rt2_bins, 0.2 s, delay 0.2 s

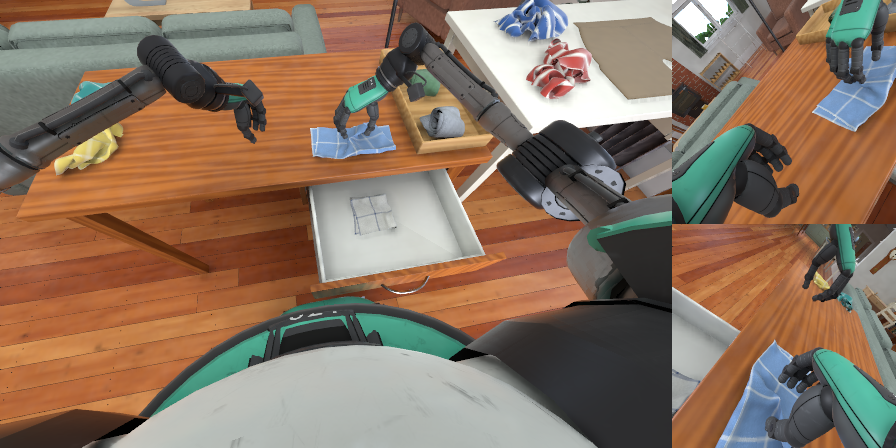R 581 -159 830, 1 0 -100, 8 100 0, 46, tips 15 16 124, 21 77 125, 4 78 125, -12 78 122, -28 80 109. L 563 92 883, 0 0 -100, -91 41 0, 24, tips 15 -27 124, 21 -67 125, 4 -66 125, -13 -67 121, -28 -68 109. Base. Head -10 58. Camera 118 -12 1274, 41 -9 -91, -17 -98 2

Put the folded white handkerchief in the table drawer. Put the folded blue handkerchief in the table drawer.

0 128 128 117 128 128 128 133 128 128 128 128 128 128 128 128 128 128 128 128 128 128 128 128 128 128 128 128 128 190 128 128 128 128 128 128 128 128 128 128 128 128 128 128 128 128 128 128 128 128
